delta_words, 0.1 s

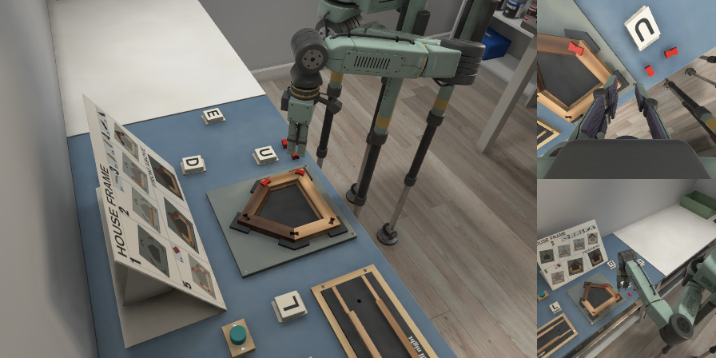R 97 657 759, 0 100 -1, 25 1 97, 28. Base. Camera 755, 3 72 70, 100 -4 0

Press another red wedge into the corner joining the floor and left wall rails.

R left 10 away 42 ccw 9 open 1 B500500500
